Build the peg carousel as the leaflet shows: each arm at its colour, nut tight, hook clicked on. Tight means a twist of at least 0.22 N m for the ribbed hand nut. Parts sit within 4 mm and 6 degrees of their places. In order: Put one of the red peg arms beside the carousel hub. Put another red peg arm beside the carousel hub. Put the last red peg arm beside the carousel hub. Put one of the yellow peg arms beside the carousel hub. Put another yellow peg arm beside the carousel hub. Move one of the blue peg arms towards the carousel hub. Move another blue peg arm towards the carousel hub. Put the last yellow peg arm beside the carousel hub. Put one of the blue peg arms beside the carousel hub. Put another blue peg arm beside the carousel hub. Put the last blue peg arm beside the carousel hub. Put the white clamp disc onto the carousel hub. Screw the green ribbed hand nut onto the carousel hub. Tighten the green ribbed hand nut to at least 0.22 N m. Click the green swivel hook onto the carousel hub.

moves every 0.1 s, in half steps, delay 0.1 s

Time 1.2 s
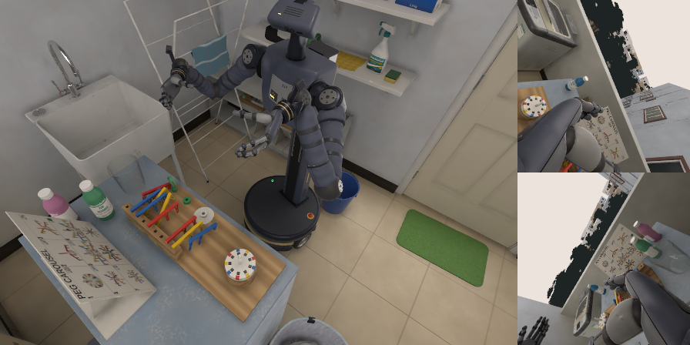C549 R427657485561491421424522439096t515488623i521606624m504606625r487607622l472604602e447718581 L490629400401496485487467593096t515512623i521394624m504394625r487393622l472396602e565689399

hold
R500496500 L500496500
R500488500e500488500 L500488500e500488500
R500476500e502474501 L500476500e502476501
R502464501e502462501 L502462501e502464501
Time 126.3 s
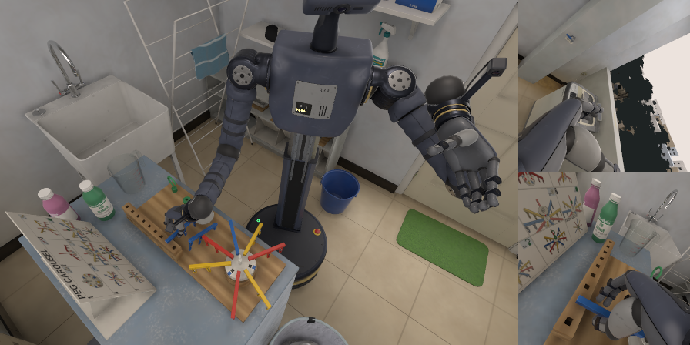C549 R432728375487598482421501562021t515529625i524565625m506564625r490540566l478539560e476696445 L587586326432496427432467565096t515512623i521394624m504394625r487393622l472396602e646646372

hold
hold
R500496500t500506500i500495500m500497501
R500494500498500501500t500507500m500496501
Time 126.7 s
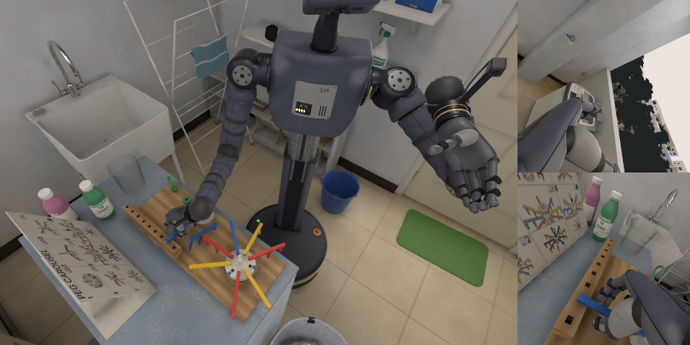C549 R432729375487598482421501562020t515529625i524564625m506564625r490540566l478539560e477696446 L587586327432496427432467565096t515512623i521394624m504394625r487393622l472396602e646646372

R500496500497500503500t500507499i500494500m500495500
Rt500507500i500494500m500494500
Rt500501500i500499500m500494500
R500500500t501506498i499497499m500498499
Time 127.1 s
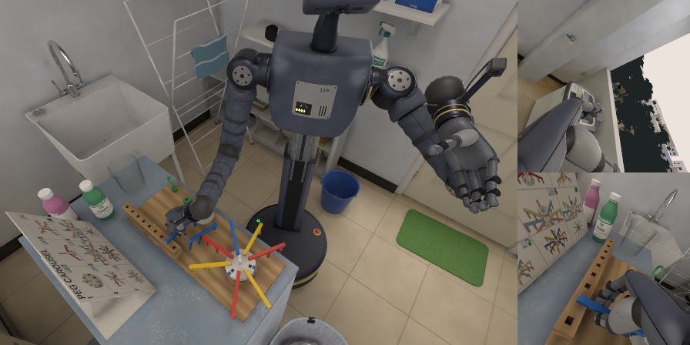C549 R432728375486597481421500562009t515535626i524559626m507559626r490540566l478539560e477696446 L587586327432496427432467565096t515512623i521394624m504394625r487393622l472396602e646646372

R499496498505500497500t502515494i498493497m499495496r500500498l501501498
R499488498509500492500t502523490i498489495m499491494r500500497
R498472499t502523490i498488495m499490494l501500497
R500456500502498499500m499489495r500500497l501500497
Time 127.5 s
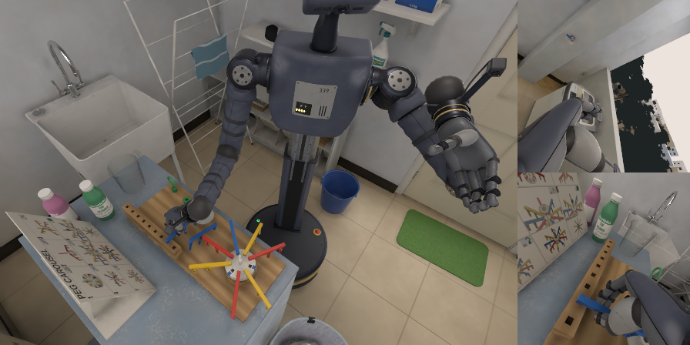C549 R432726375489598484421501562007t515537624i524558625m506559625r490540563l479540558e476696444 L587586326432496427432467565096t515512623i521394624m504394625r487393622l472396602e646646372

R504438499500492500500r500500497
R508428494500486500500r500500497l500500498e508498486
R513444489498476501500t503522491r500500497l500500498e514502496
R519468485497468503500
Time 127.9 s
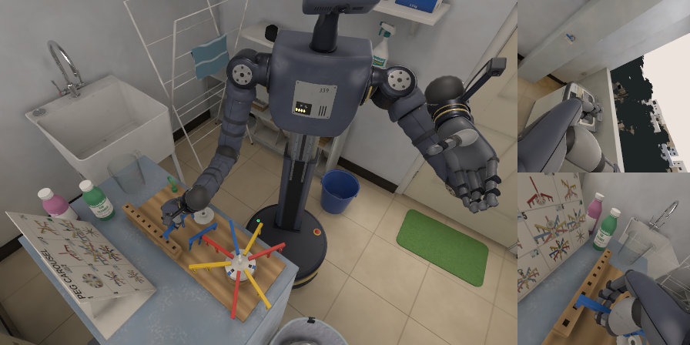C549 R433713374490598483417501555007t515537624i524558625m505559625r490540560l479539555e475695442 L587586327432496427432467565096t515512623i521394624m504394625r487393622l472396602e646646372

R521482485498462506500r500501497l500501498
R519484485498462506500
R521488483498462506500
R521490483498464508500r499501499l500501499
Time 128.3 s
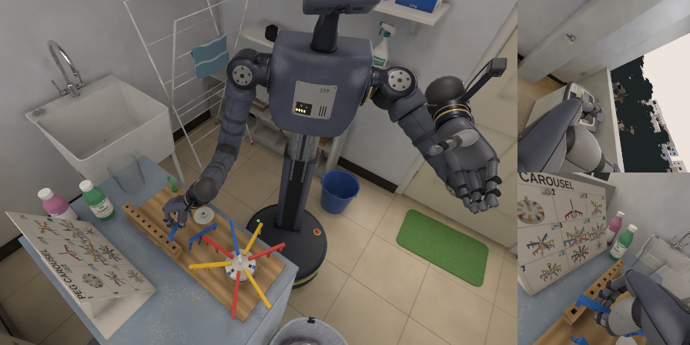C549 R438709371492598480405498531007t515537624i524558625m505559625r491541557l479540552e475695445 L587586326432496427432467565096t515512623i521394624m504394625r487393622l472396602e646646372

R521490483497464510500
R521492483497462510500
R521492483497464510500t502522491r500502499l500501499e475496528
R521494483499464512500
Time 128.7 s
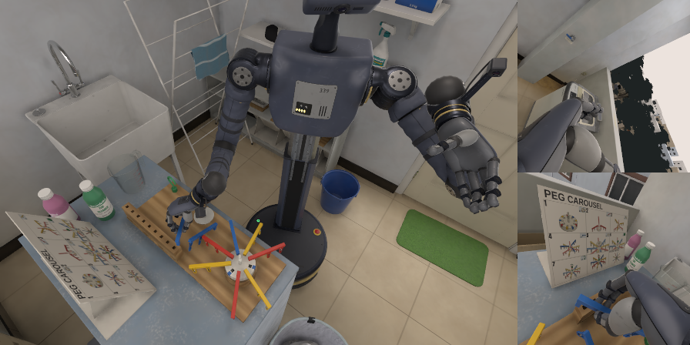C549 R443707366491596475400491500007t515537624i524558625m505559625r490542556l478542551e470695452 L587586326432496427432466565096t515512623i521394624m504394625r487393622l472396602e646646372

R521494483499464512500
R521496483499464512500
R521496483499464512500
R521496483498464514500
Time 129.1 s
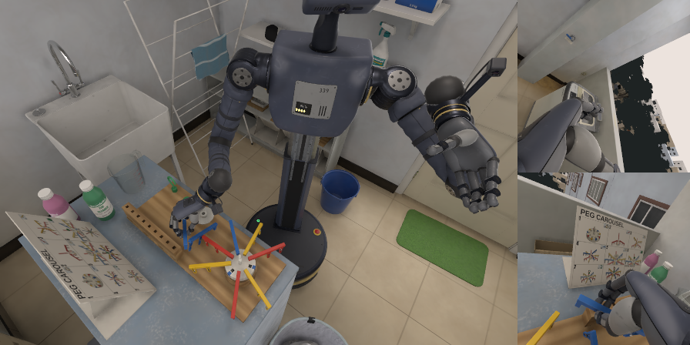C549 R447706363489595472404482477007t514537624i524558625m505559625r490543556l478542551e467694456 L587586327432496427432467565096t515512623i521394624m504394625r487393622l472396602e646646372

R521496485499464512500
R521496485499464512500e465484519
R520496483499464512500e462482516
R521498483501464513500e465482513
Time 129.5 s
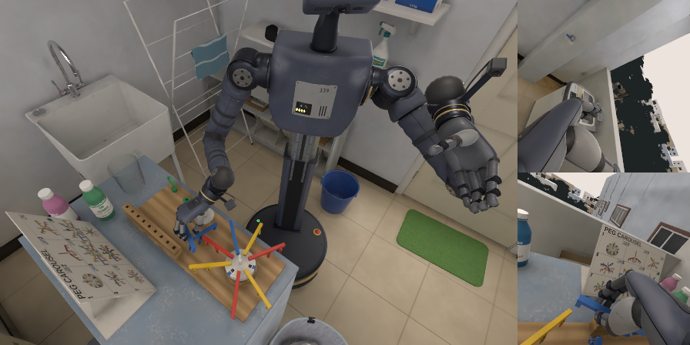C549 R452705359487594469416473453007t514537624i524558625m505559625r490543556l478542551e460692461 L587586327432496427432467565096t515512623i521394624m504394625r487393622l472396602e646646372

R520498483501464511500e466482511
R521500483501464511500e464480508
R521500483503464511500
R520498483504464509500
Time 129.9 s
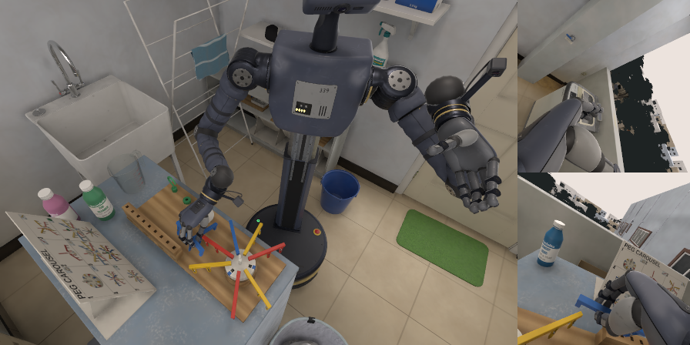C549 R456705355488593467434467432007t514537624i524558625m505559625r490543556l478542551e453688463 L587586326432496427432467565096t515512623i521394624m504394625r487393622l472396602e646646372

R517498484504464507500
R519500485506464508500
R520500483508464509500
R520500483508462509500
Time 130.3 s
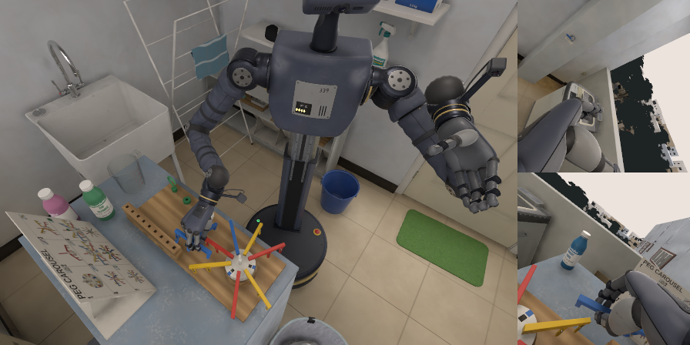C549 R461705351490594468457467416007t514537624i524558625m505559625r490543556l478542551e445683462 L587586327432496427432467565096t515512623i521394624m504394625r487393622l472396602e646646372

R518500482508464509500
R520500483510464507500
R520500481511464505500
R518500482513464506500
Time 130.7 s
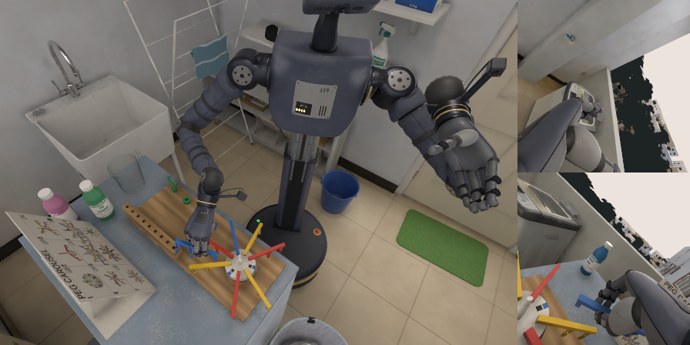C549 R465705348492596472484471406007t514537624i524558625m505559625r490543556l478542551e438677457 L587586327432496427432467565096t515512623i521394624m504394625r487393622l472396602e646646372

R518502482513466506500
R518502482513466506500
R520504483515466506500
R520504483517466507500
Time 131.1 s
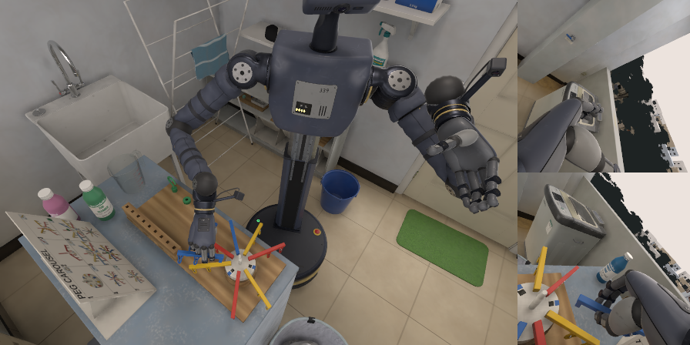C549 R469706344494598480510481402007t514537624i524558625m505559625r490543556l478542551e432670450 L587586326432496427432467565096t515512623i521394624m504394625r487393622l472396602e646646372

R520504483517466507500
R520504483517466505500
R520506481517466505500
R520506481517466507500
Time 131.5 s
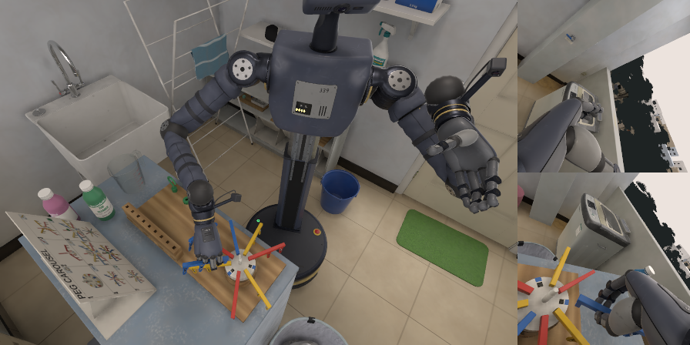C549 R473707341493599491535494406007t514537624i524558625m505559625r490543556l478542551e431666440 L587586326432496427432467565096t515512623i521394624m504394625r487393622l472396602e646646372

R520508483517468507500
R520512483517468507500
R520518481517468507500
R520524483517468507500
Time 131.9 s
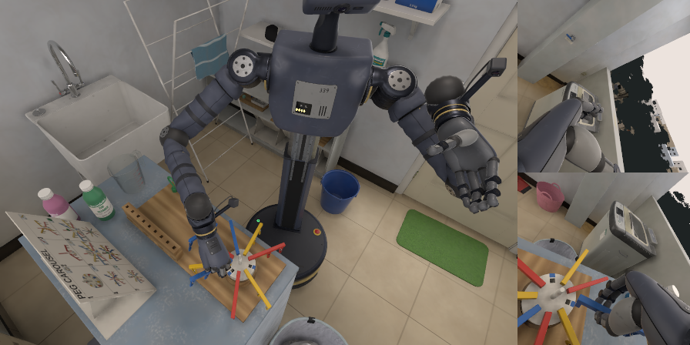C549 R477710337488599502557508418007t514537624i524558625m505559625r490543556l478542551e434663428 L587586327432496427432467565096t515512623i521394624m504394625r487393622l472396602e646646372

R514540487511478505500
R508550494506488502500
R504536499
hold
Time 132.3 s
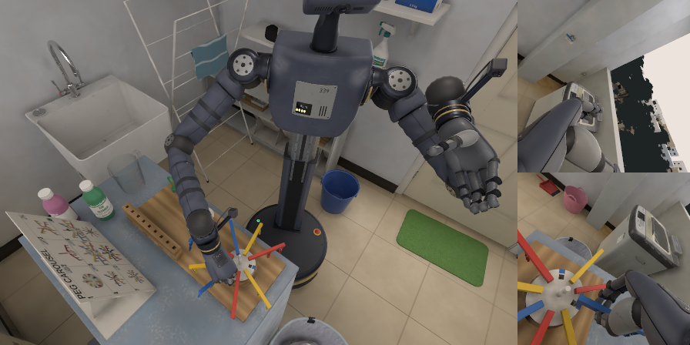C549 R480719335485599508567516428007t514537624i524558625m505559625r490543556l478542551e439665420 L587587326432496427432466565096t515512623i521394624m504394625r487393622l472396602e646646372

R498500501499500502500
hold
R500500500
R500508500502504499500
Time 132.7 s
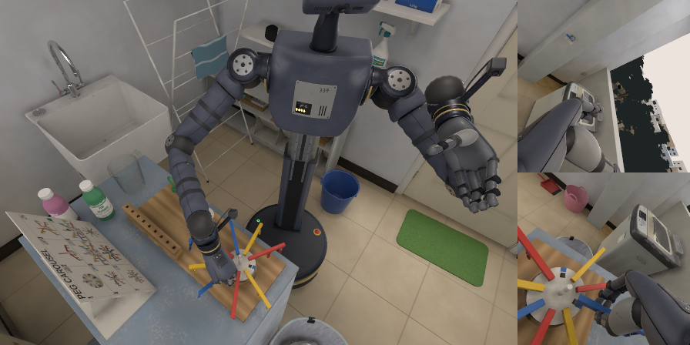C549 R479719335484598507567516428007t514537624i524558625m505559625r490543556l478542551e439665420 L587586327432496427432467565096t515512623i521394624m504394625r487393622l472396602e646646372

R499514502502508499500
R501512502
R502508501
R505504497
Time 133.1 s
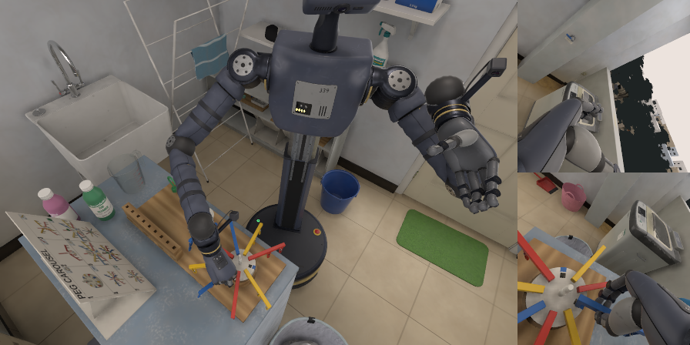C549 R480721335485598509565517426007t514537624i524558625m505559625r490543556l478542551e440665421 L587586326432496427432467565096t515512623i521394624m504394625r487393622l472396602e646646372

R507502496
R504500501495498495500
R498500506489496487500
R490502505492496477500
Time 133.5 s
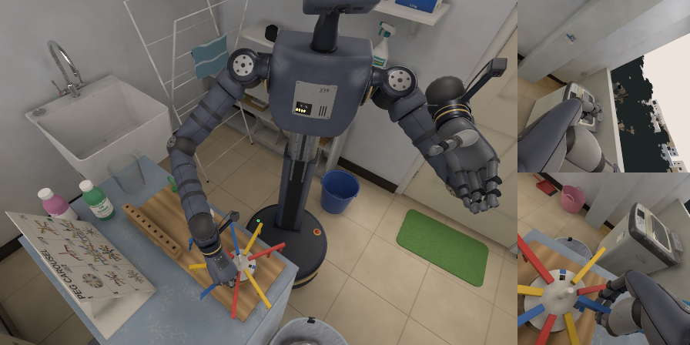C549 R481722335489599505567511426007t514537624i524558625m505559625r490543556l478542551e439666423 L587587326432496427432466565096t515512623i521394624m504394625r487393622l472396602e646646372

R485506502499496468500
R482512497509498467500
R487514494515500471500
R493512496511500482500
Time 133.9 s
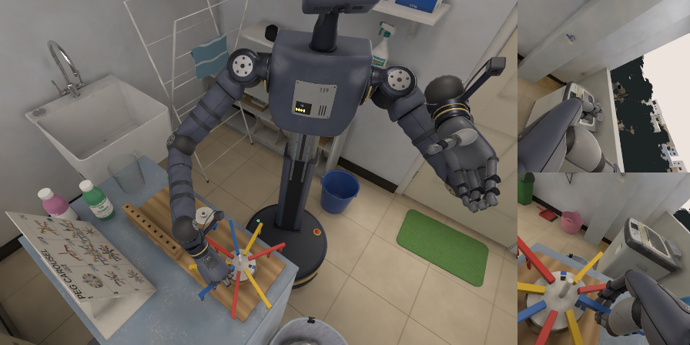C549 R478723335509599509569500427007t514537624i524558625m505559625r490543556l478542551e439667424 L587586327432496427432467565096t515512623i521394624m504394625r487393622l472396602e646646372

R496510499
hold
hold
hold
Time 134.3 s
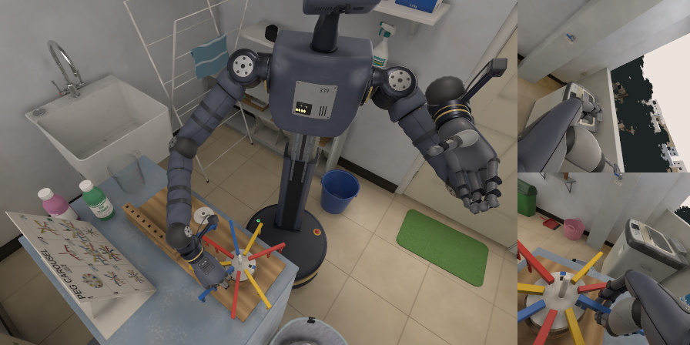C549 R478725335514598512569499427007t514537624i524558625m505559625r490543556l478542551e441668422 L587586327432496427432467565096t515512623i521394624m504394625r487393622l472396602e646646372

hold
R500506500t502521492i498487495
R499512502
R499516502
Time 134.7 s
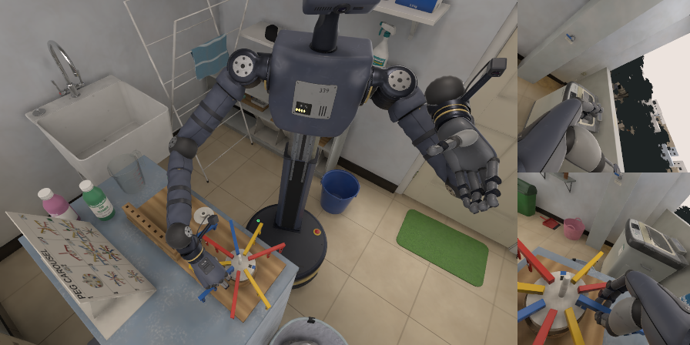C549 R478726335514598512569499427007t514537624i524558625m505559625r490543556l478542551e441668422 L587587326432496427432466565096t515512623i521394624m504394625r487393622l472396602e646646372

R499514502499498502500
R500510500
hold
hold
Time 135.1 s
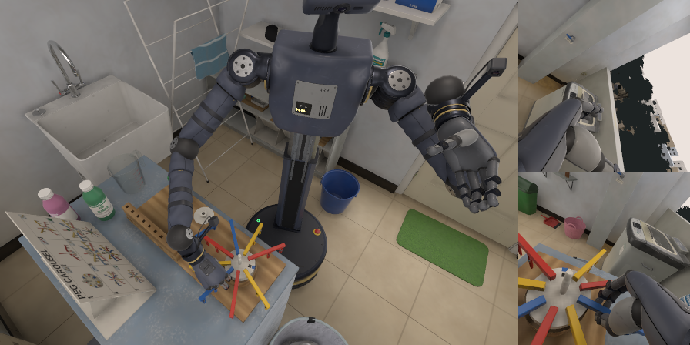C549 R478728335513598512569499428007t514536624i524557625m505558625r490543556l478542551e442669422 L587586327432496427432467565096t515512623i521394624m504394625r487393622l472396602e646646372

hold
Rt501511496i498494498m500494497
R500498500502500499500t501500500i500500501m500499500
Rt500499500i500502500m500502500
R500498500t500498500i501503500m500503500
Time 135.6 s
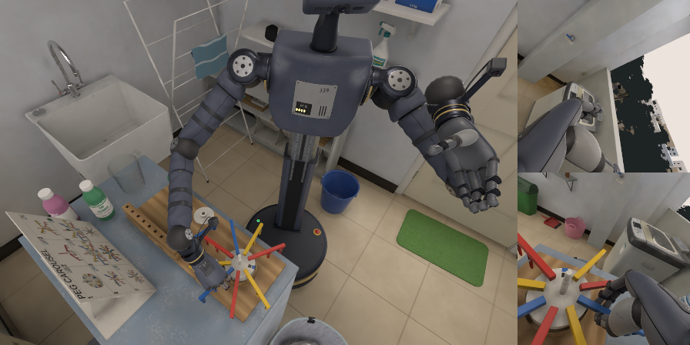C549 R478728335514598513569500428009t514534625i524558626m506559626r490543556l478542551e442669422 L587586327432496427432467565096t515512623i521394624m504394625r487393622l472396602e646646372

Rt500497499i500504499m500504499
R499492502501500498500t500495500i500504500m500504500r500499502l500499501
R499474504500500500500r500496504l501497503
R498458508497500503500t501498500r500499505l500499504
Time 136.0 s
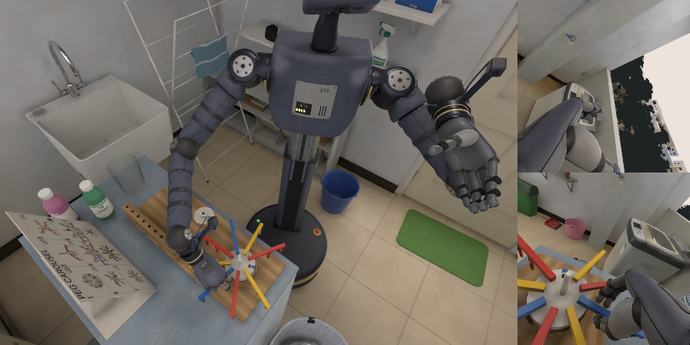C549 R478727335515598513569499428018t514531624i524563625m506564625r490543557l478541551e442669422 L587586326432496427432467565096t515512623i521394624m504394625r487393622l472396602e646646372

R492462527487498511500m501500500r500499503l500499503e459484542
R484476549476498518500i499501500r500501504l501499505
R481486565471496521500
R482488562472494517500r500500503l501500504
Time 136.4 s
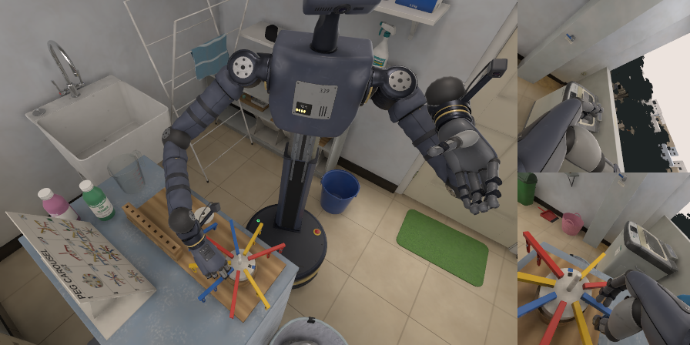C549 R475720342504600501570498429020t515530624i524564625m506564625r490541562l479539557e434666430 L587587326432496427432466565096t515512623i521394624m504394625r487393622l472396602e646646372

R491494539483496510500r500500502l500500502
hold
R501502498r500499501
R499502496500500500500r500499501
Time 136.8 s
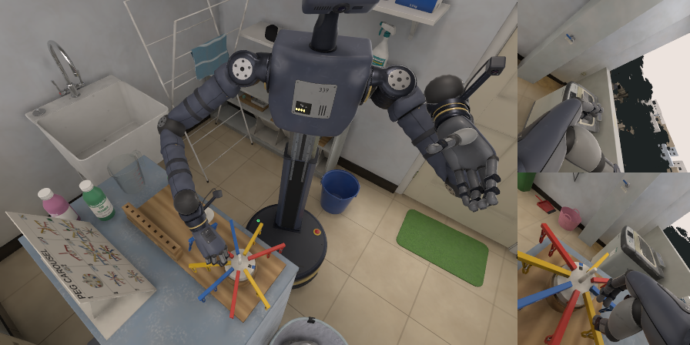C549 R473719349498599490572495431020t515530624i523564625m507564625r490541565l479539560e428664442 L587586327432496427432467565096t515512623i521394624m504394625r487393622l472396602e646646372

hold
hold
hold
hold
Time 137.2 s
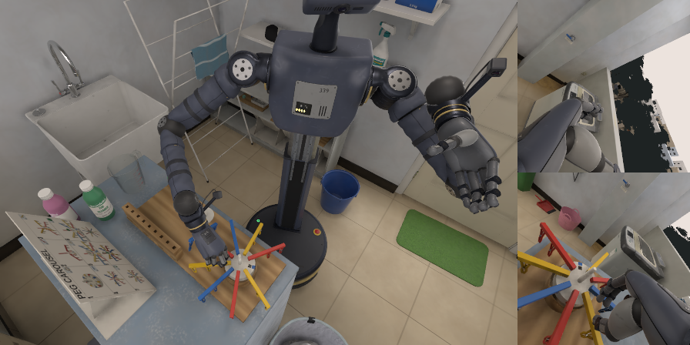C549 R473719348498599490572494431020t515530624i523564625m507564625r490540566l479539560e428664442 L587586327432496427432467565096t515512623i521394624m504394625r487393622l472396602e646646372

Re508510502
R502500499e523532509
Re536548512
Re544554513
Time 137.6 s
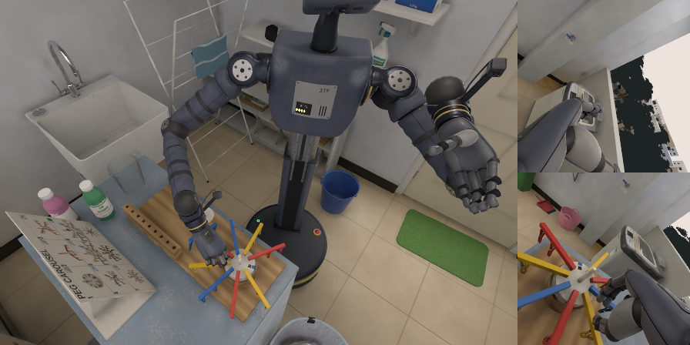C549 R473719348498599490572494431020t515530624i523564625m507564625r490540566l479539560e433669443 L587587326432496427432466565096t515512623i521394624m504394625r487393622l472396602e646646372

Re551554510
Re556554508
R500500500e562552503
Re565550500
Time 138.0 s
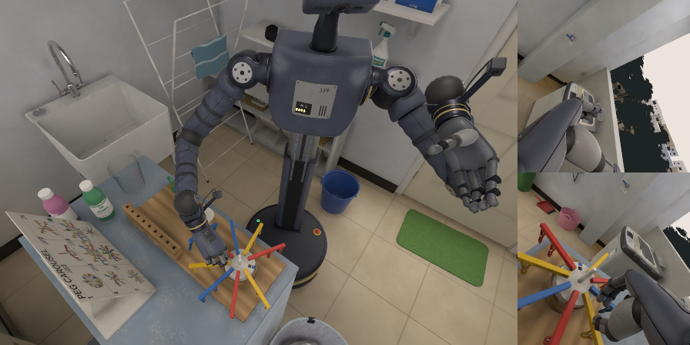C549 R473719348498599490572494431020t515530624i523564625m507564625r490540566l479539560e441678445 L587586327432496427432467565096t515512623i521394624m504394625r487393622l472396602e646646372

Re570546495
Re573542492
Re575536486
R500500500e562526487
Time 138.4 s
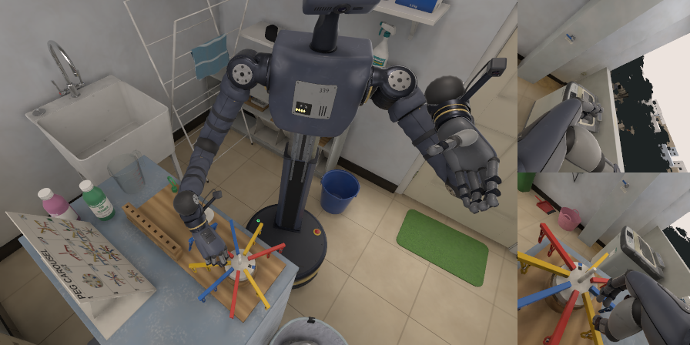C549 R473719348498599490572494431020t515530624i523564625m507564625r490540566l479539560e456688444 L587586327432496427432467565096t515512623i521394624m504394625r487393622l472396602e646646372

Re533512493
hold
hold
R498500506498500501500
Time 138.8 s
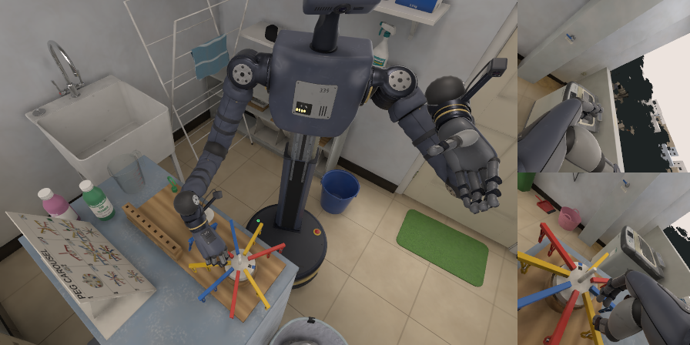C549 R473719348498599490572494431020t515530624i523564625m507564625r490540566l479539560e464692443 L587586326432496427432466565096t515512623i521394624m504394625r487393622l472396602e646646372

R491498533487498509500
R480498563475494514500
R471498587473490513500
R467498599478490512500e494494623
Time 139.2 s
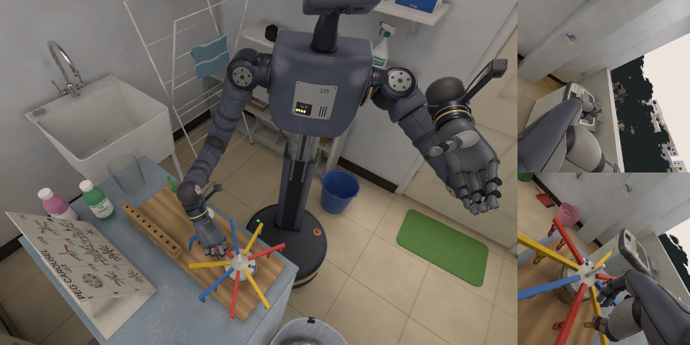C549 R470719357492597478574491434020t515530624i523564625m507564625r490540566l479539560e463693453 L587587326432496427432466565096t515512623i521394624m504394625r487393622l472396602e646646372

R466502596484492518500e498488614
R471508587490496526500e502482602
R477512574490500528500e514480598
R482512562484500527500e525478593
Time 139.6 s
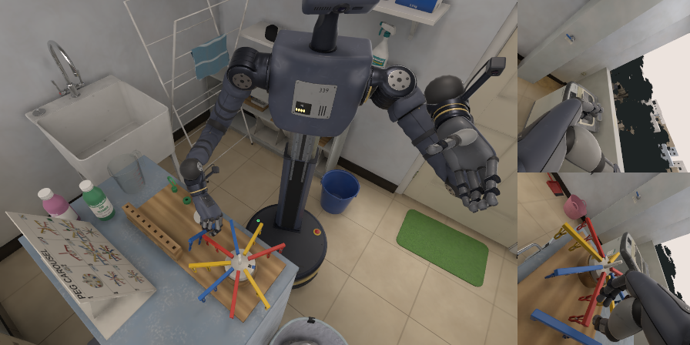C549 R463719376478592467579496438020t515530624i523564625m507564625r490540566l479539560e463690478 L587586327432496427432467565096t515512623i521394624m504394625r487393622l472396602e646646372

R487514544483498522500
R492514529487498515500
R496510513
hold
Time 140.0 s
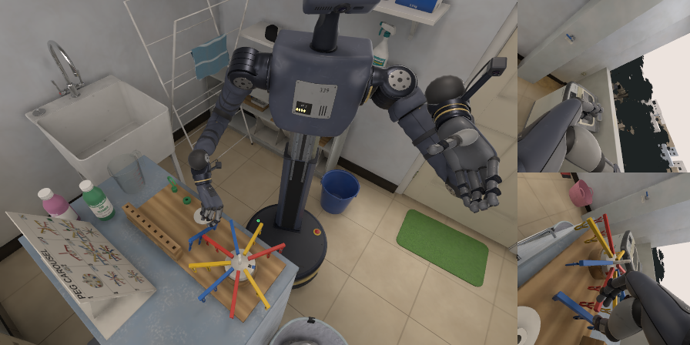C549 R460722385466584457579501439020t515530624i523564625m507564625r490540566l479539560e468686495 L587586327432496427432467565096t515512623i521394624m504394625r487393622l472396602e646646372

hold
hold
R502526501500502500500
R502550501
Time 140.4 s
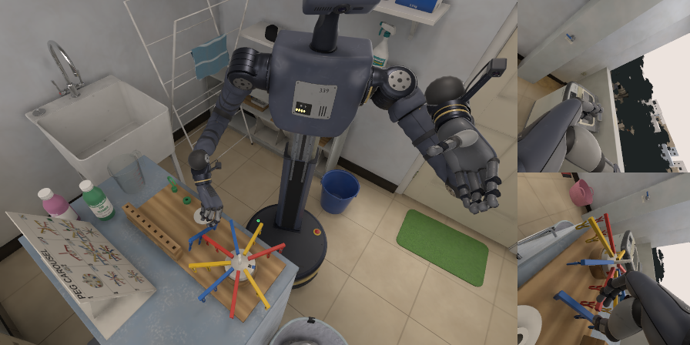C549 R460722384466584457579501439020t515530624i523564625m507564625r490540566l479539560e468686495 L587587326432496427432466565096t515512623i521394624m504394625r487393622l472396602e646646372

R502556501
R500546500e512506495
R500538500
R500528500
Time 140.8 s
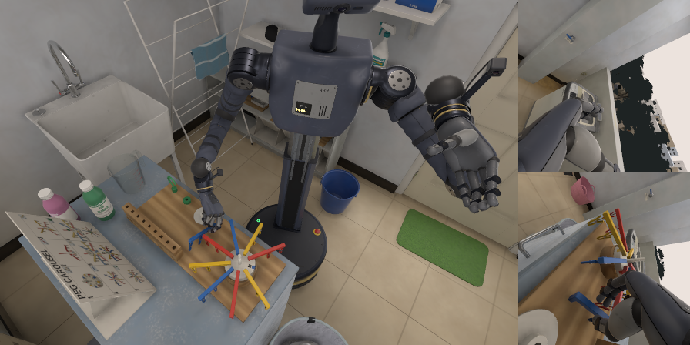C549 R460734384466584458579501438020t515530624i523564625m507564625r490540566l479539560e470687494 L587586327432496427432467565096t515512623i521394624m504394625r487393622l472396602e646646372

R500514500502500501500
hold
R500500500
hold
Rt500503500i500496500m500496500
Rt500504500i500495500m500495500
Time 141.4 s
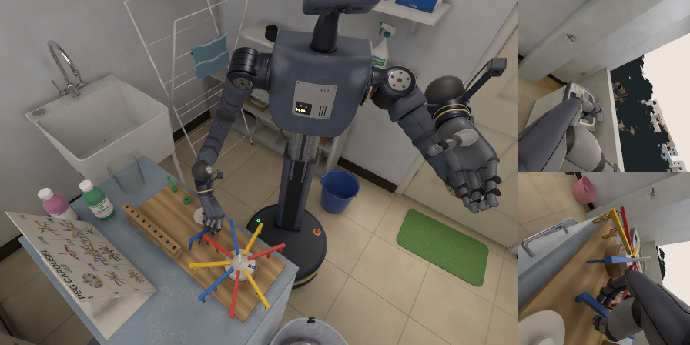C549 R460736384466584459579501438020t515530624i523564625m507564625r490540566l479539560e471687494 L587586326432496427432467565096t515512623i521394624m504394625r487393622l472396602e646646372

R500500500501500498500i500495500m500495500
Rt500503500i500495500m500495500
Rt500503500i500495500m500495500
Rt500499500i500494500m500499500
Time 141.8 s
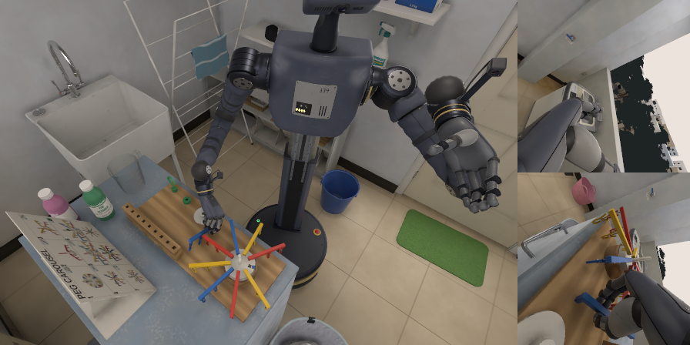C549 R460737384467585459579501438011t515533624i523559626m507558626r490540566l479539560e470687494 L587586327432496427432467565096t515512623i521394624m504394625r487393622l472396602e646646372

R500498500t500505499i500498499m500498499
R500496500t501515495i499495497m499494497r500500498l500501498
R500490500t503523492i498492496m499490495r500500497l501500497
R500476500t503522491i498490496l501500497
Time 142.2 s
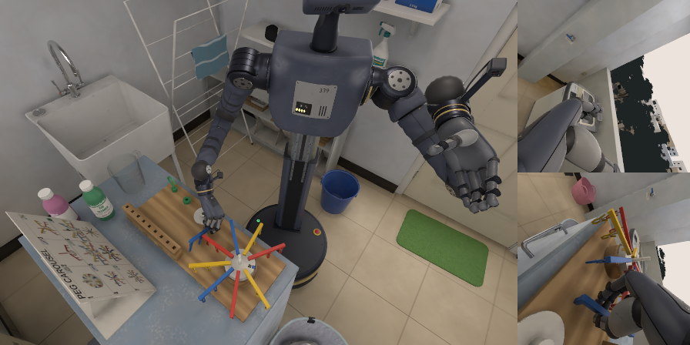C549 R460736384467585459579501438008t515534624i524556625m507557626r490540565l479539559e470687494 L587586326432496427432467565096t515512623i521394624m504394625r487393622l472396602e646646372

R500460500i498489496m499488494r500500497l501501497
R500436500r500500497l501500498e493496502
R502416499500498500500t502520492r500500497l500500498e485496496
R511412491505488497500r500500497l500500498e457494477
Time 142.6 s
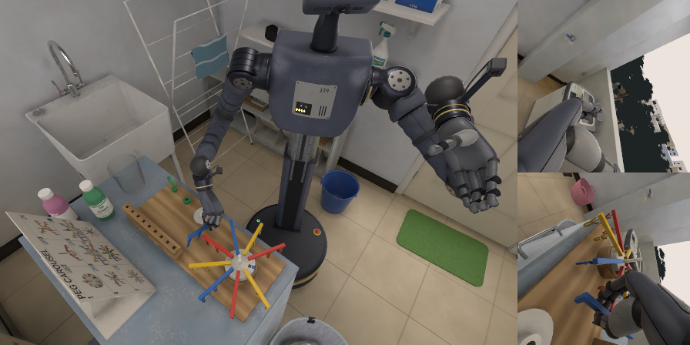C549 R460727384467585459579501438007t515535623i524557625m506557625r490540561l479540555e469687494 L587586326432496427432467565096t515512623i521394624m504394625r487393622l472396602e646646372

R518418482510476495500e432492455
R521432477513470491500r500501498l500501498e426490439
R524448474513466491500e431490430
R526460474514466494500e440488425
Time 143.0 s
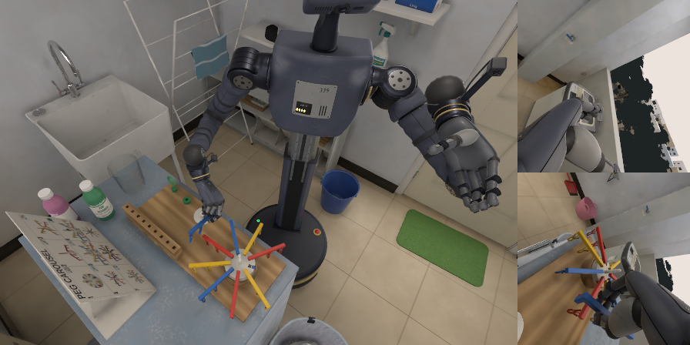C549 R464710381475588459587501450007t515535624i524556625m506557625r491540558l479540553e457685486 L587586327432496427432467565096t515512623i521394624m504394625r487393622l472396602e646646372

R528464475513466498500r499501499l500501499e448488421
R529468473513466499500e457486419
R529472473513464499500e465486417
R529474473510464501500r500501499
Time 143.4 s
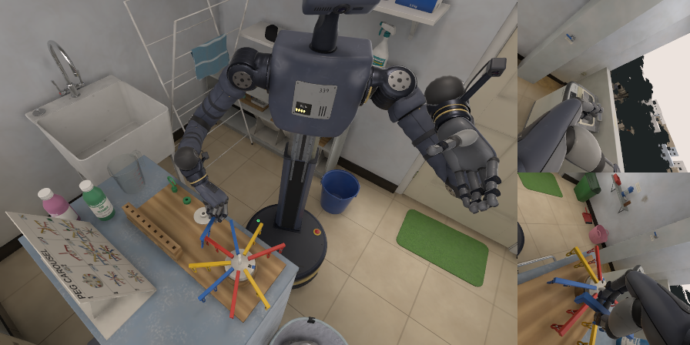C549 R470702376487592464597503474007t515535624i524556625m506557625r490542557l478541552e446682470 L587586327432496427432467565096t515512623i521394624m504394625r487393622l472396602e646646372

R531478473509466505500
R533480472507466506500
R533482472507464506500
R533482472504464507500
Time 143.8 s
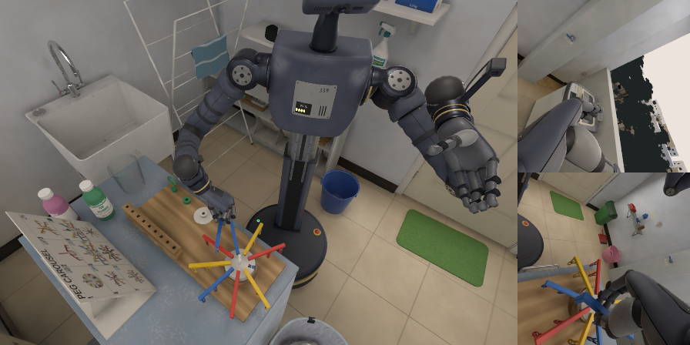C549 R477698370493594468600507500007t515535624i524556625m506557625r490542556l478542551e441680452 L587586326432496427432467565096t515512623i521394624m504394625r487393622l472396602e646646372

R532484474502464509500
R532488474500464508500
R532490474500464506500e507482438
R532492474498466506500e498474441
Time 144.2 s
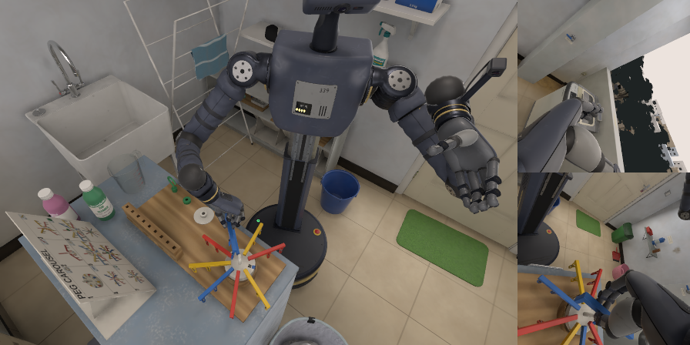C549 R484694364496595468595513527007t515535624i524556625m506557625r490542556l478542551e442677437 L587586326432496427432466565096t515512623i521394624m504394625r487393622l472396602e646646372

R532494474496466505500e495468446
R531496473495464505500e498470449
R531496473495464503500e508476450
R530500475496464501500e509478453
